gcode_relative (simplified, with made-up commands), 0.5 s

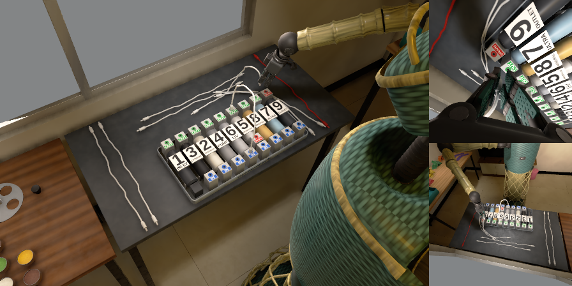R 741 -375 185, 26 13 -96, -48 88 -1, 12. Base. Camera 10 511 1295, 44 -37 -82, -62 -78 2

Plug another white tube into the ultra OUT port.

G91 G1 X-6.2 Y15.3 Z-35.5 A1.7 B-3.2 C-2.6 S6.6
